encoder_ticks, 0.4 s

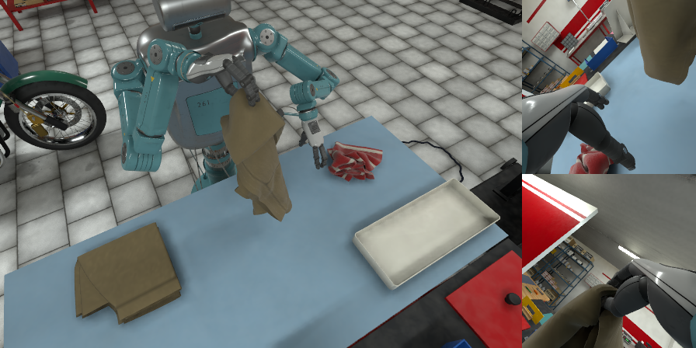R joints 85 13 -30 116 25 -84 34, 538 -37 578, 74 35 -58, 52 24 82, 5, tips 16 40 122, 20 59 125, 4 59 126. L joints 43 46 -35 132 36 -98 52, 456 222 171, 0 0 -100, -100 0 0, 96, tips 15 12 123, 21 -106 124, 4 -106 125. Torso joints 309. Base. Camera 964 -230 956, -53 26 -81, 47 88 -2
3017,2196,1703,3367,2330,1097,2435,5,16,40,122,20,59,125,4,59,126,2536,2572,1647,3548,2453,933,2638,96,15,12,123,21,-106,124,4,-106,125,309,0,0,2048

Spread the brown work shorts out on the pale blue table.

3016,2196,1703,3368,2329,1098,2435,0,18,62,112,20,43,118,5,49,120,2536,2572,1647,3548,2452,933,2638,96,15,12,123,21,-106,124,4,-106,125,309,0,0,2048
